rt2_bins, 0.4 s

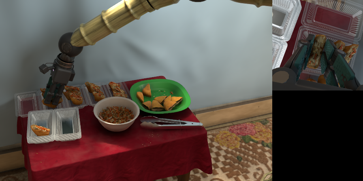R 1042 8 474, 28 24 -93, 66 -75 0, 25. Camera 313 907 1295, 32 -76 -57, -91 -42 4

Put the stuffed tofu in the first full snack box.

0 128 128 124 128 128 128 200
